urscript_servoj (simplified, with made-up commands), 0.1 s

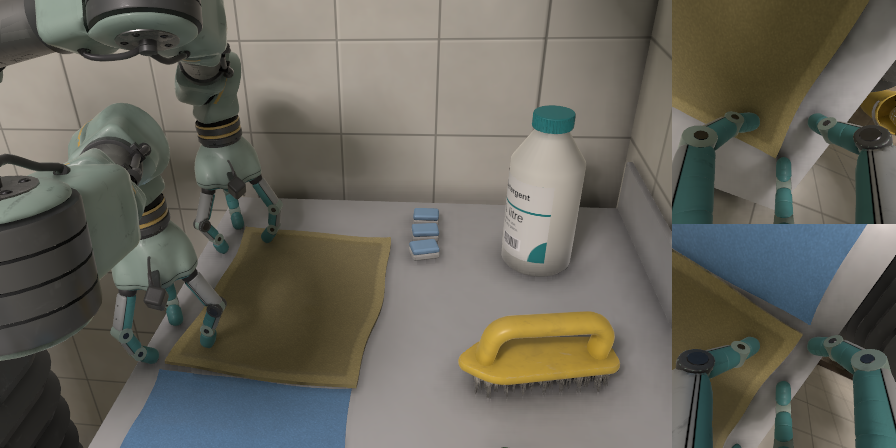R joints 90 -11 -101 99 -124 97 86, 347 148 15, 7 0 -100, -100 7 -7, 58, tips 0 -37 147, 32 18 146, -32 18 146. L joints 109 -15 124 127 78 68 107, 363 376 16, 7 0 -100, -56 -83 -3, 58, tips 0 37 146, 32 -19 147, -32 -19 146. Torso joints 383. Camera 642 -393 507, -15 84 -52, 99 15 -5
right: servoj([1.5793, -0.1907, -1.7584, 1.7279, -2.1692, 1.6869, 1.4936])
right: rq_move(152)
right: set_thumb([0.000, -0.037, 0.147])
right: set_index([0.032, 0.018, 0.146])
right: set_middle([-0.032, 0.018, 0.146])
left: servoj([1.8950, -0.2587, 2.1570, 2.2252, 1.3600, 1.1937, 1.8642])
left: rq_move(151)
left: set_thumb([0.000, 0.037, 0.146])
left: set_index([0.032, -0.019, 0.147])
left: set_middle([-0.032, -0.019, 0.146])
set_torso([0.383])

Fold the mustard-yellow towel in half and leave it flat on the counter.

right: servoj([1.5778, -0.1905, -1.7644, 1.7188, -2.1711, 1.6834, 1.4872])
right: rq_move(166)
right: set_thumb([0.000, -0.032, 0.147])
right: set_index([0.029, 0.017, 0.147])
right: set_middle([-0.028, 0.017, 0.147])
left: servoj([1.8902, -0.2604, 2.1591, 2.2152, 1.3626, 1.1948, 1.8706])
left: rq_move(167)
left: set_thumb([0.000, 0.032, 0.147])
left: set_index([0.028, -0.016, 0.147])
left: set_middle([-0.029, -0.016, 0.147])
